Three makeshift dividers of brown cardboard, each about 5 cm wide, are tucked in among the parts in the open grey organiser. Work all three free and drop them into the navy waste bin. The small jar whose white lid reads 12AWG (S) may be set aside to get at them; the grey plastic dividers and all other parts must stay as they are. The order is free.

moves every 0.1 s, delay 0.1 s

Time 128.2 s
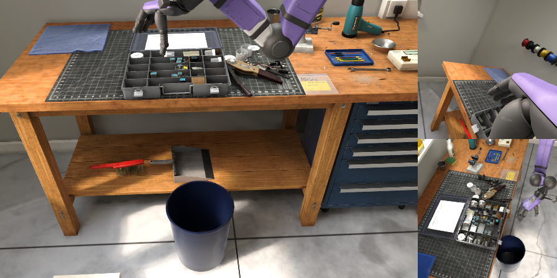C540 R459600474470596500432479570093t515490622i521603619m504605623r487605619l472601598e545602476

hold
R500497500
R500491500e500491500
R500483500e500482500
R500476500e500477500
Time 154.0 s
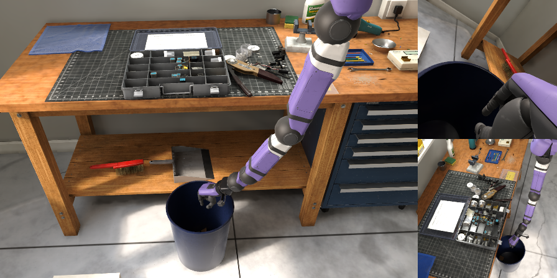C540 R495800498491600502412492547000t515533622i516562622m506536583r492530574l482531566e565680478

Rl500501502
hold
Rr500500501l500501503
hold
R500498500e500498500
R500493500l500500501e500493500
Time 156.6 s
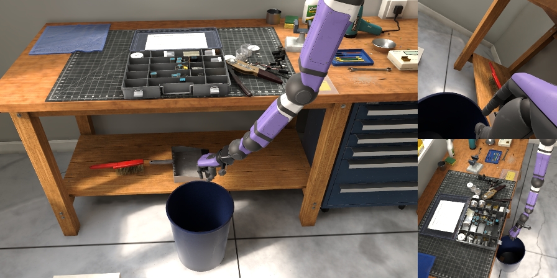C540 R495757498491600502412492547001t515533622i516562622m506536587r491531579l482532570e568640477

R500497500e494494501
Re501501500
hold
hold
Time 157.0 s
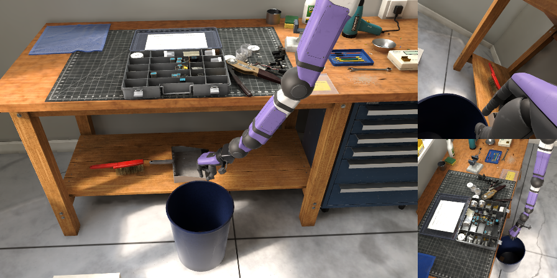C540 R495756498491600502412492547001t515533622i516562622m506536587r491531579l482532570e565636478

hold
R500498499
R500489493500498502500
R501479486501495504500
R504468480501493506500
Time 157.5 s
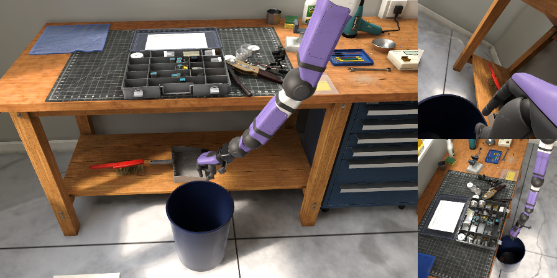C540 R494754498490600502412491547001t515533622i516562622m506536587r491531579l482532570e569637477

R503458477502492508500
R502451477502491509500
R501447480503491510500
R499444486504491510500
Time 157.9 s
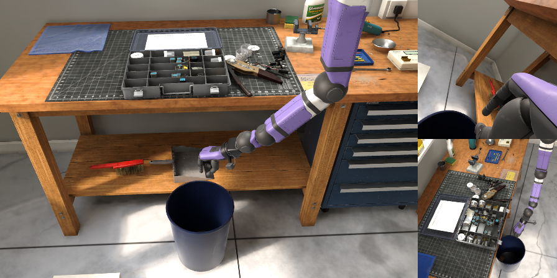C540 R495735488479598503408479535001t515533622i516562622m506536587r491531579l482532570e597637476

R499443491504491510500
R498443495505491510500
R498442498505491510500
R497442499505491509500
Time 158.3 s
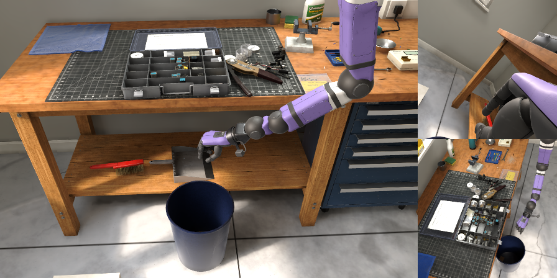C540 R494715484467594506408467523001t515533622i516562622m506536587r491531579l482532570e608634477

R498443500505491509500
R497443500505491509500
R497443500505491509500
R497443501505491509500
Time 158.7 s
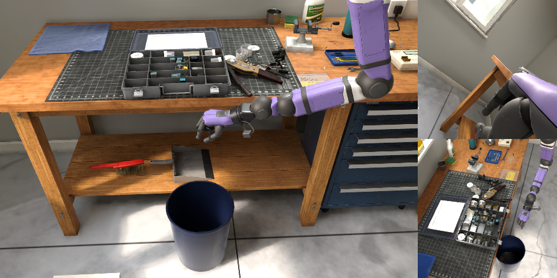C540 R493691484455589507411454508001t515533622i516562622m506536587r491531579l482532570e618630470

R497443502506492509500
R497444506506492507500
R495445513506493505500
R493450523507494502500
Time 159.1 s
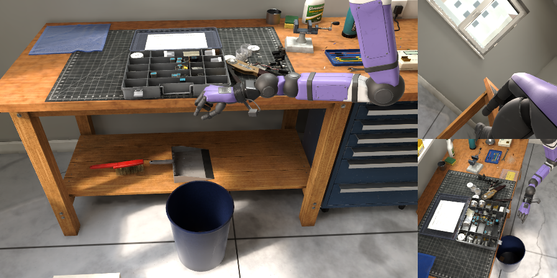C540 R492667485444583508417445493001t515533622i516562622m506536587r491531579l482532570e618628457

R492457534509496498500
R491468544509499494500
R490480551509502491500
R491490555509504488500
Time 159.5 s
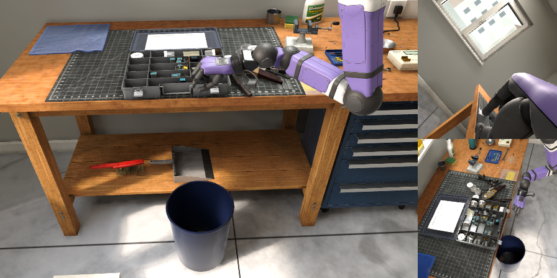C540 R489649498445582515417447482001t515533622i516562622m506536587r491531579l482532570e601633455

R491497556509505487500
R490500556508506486500
R490502555508506486500
R490502556508506486500
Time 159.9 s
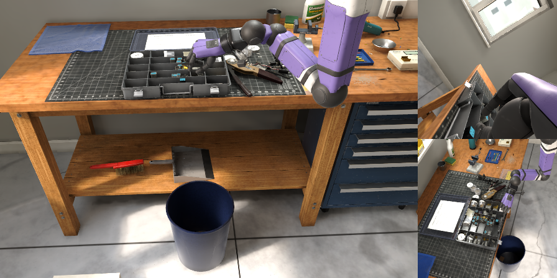C540 R486647522462588529408465483001t515533622i516562622m506536587r491531579l482532570e585638472

R491503556508506486500
R491503556508506486500
R491503554508506487500
R492502546508505488500
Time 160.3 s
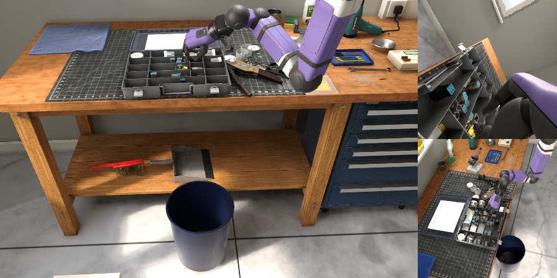C540 R483648549485589543401489489001t515533622i516562622m506536587r491531579l482532570e569635494

R494502534506504491500
R496501520504503495500
R499501508
hold
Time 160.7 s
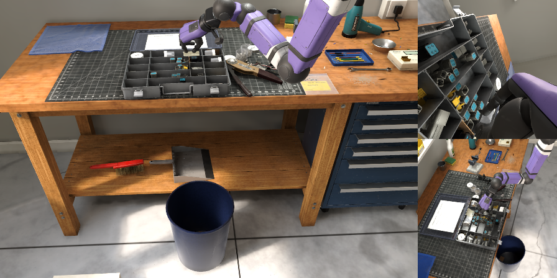C540 R481649562497587550400500494001t515533622i516562622m506536587r491531579l482532570e565633497

hold
R500499500500500500500
hold
R500500500
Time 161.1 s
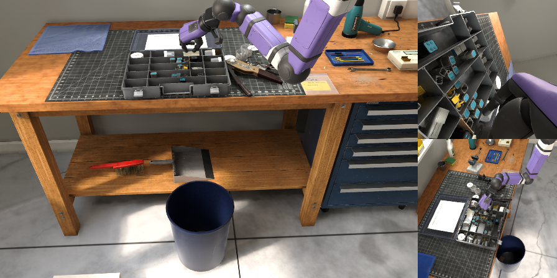C540 R481649562497587550400500494001t515533622i516562622m506536587r491531579l482532570e565634497

hold
R499502500
R498510505
R498518509
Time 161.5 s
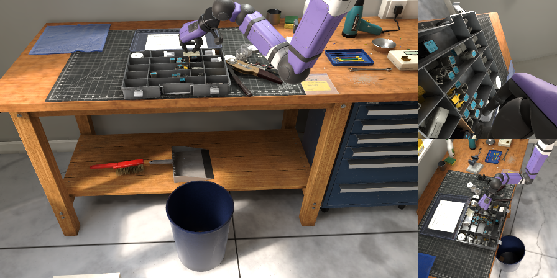C540 R481649562497587550400500494001t515533622i516562622m506536587r491531579l482532570e565634497

R499523510
R499521509
R500517506
R500512504
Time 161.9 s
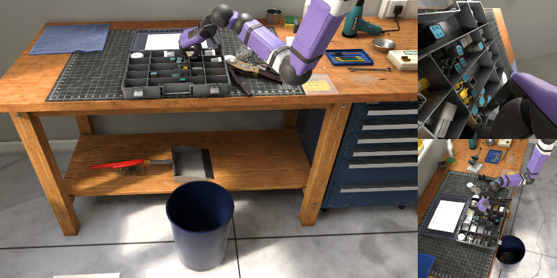C540 R480658566497587549400500494001t515533622i516562622m506536587r491531579l482532570e567634495

R500511502
R500510501
R500507500
hold
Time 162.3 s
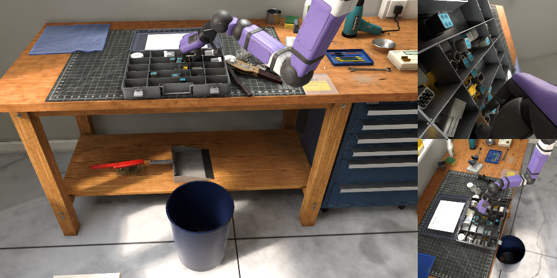C540 R480662567497587550400500494001t515533622i516562622m506536587r491531579l482532570e567635494

hold
hold
Rt500505500i500503500
hold
Ri500503501
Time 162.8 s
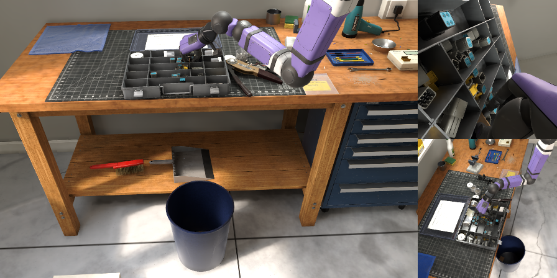C540 R480663567497587550400500494000t515537622i516562622m506536587r491531579l482532570e567635493

Rt499504500i499504501
Rt499504500
Rt500504500i500499500
Rt500505500i501496500
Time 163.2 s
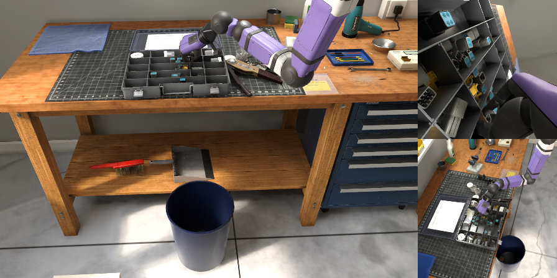C540 R480663567497587550400500494000t515539622i515565623m506536587r491531579l482532570e567635493

Ri501496499
Ri501495499
hold
Ri499504501
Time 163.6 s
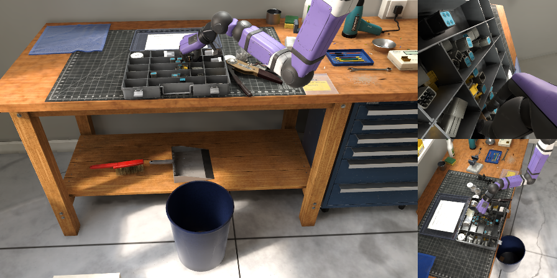C540 R480663567497587550400500494000t515540623i516559621m506537587r491531579l482532570e567635493

R500501500
Ri499505501
Ri501497500
Ri501496499
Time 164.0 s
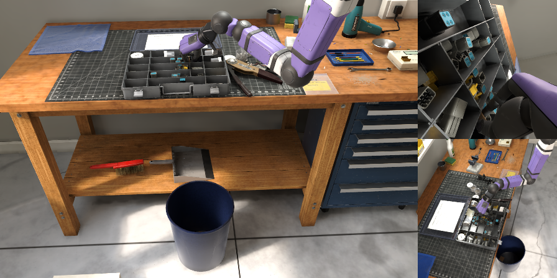C540 R480663567497587550400500494000t515540623i516563622m506537587r491531579l482532570e567635493

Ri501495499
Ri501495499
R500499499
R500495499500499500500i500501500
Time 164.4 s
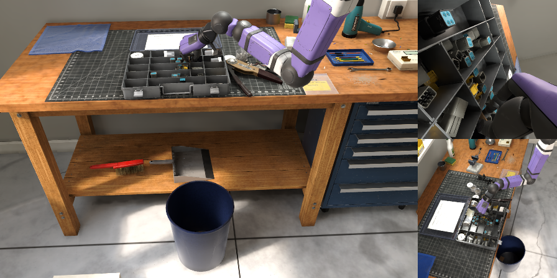C540 R480663567497587550400500494000t515540623i517556621m506537587r491531579l482532570e567635493

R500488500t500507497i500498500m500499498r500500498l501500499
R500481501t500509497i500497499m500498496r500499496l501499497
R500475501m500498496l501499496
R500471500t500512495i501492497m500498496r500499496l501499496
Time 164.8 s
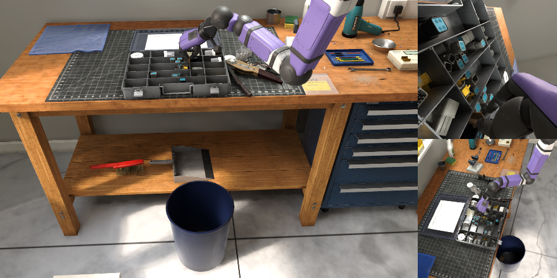C540 R480656566496587550400500493000t516542623i517556621m506537586r492531576l482532568e566634496

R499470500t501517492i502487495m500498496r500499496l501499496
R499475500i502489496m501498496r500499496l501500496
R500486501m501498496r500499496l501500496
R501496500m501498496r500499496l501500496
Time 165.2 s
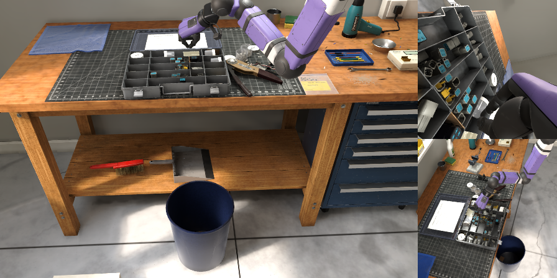C540 R480646567496586550400500493000t516544622i517554620m506537583r492529572l483531562e562631503

Rt499500500i500501500m500500504r500502506l499501508
hold
R499502500t499491500i499507502
R500508500t499491500i499508502m500500501l500501502
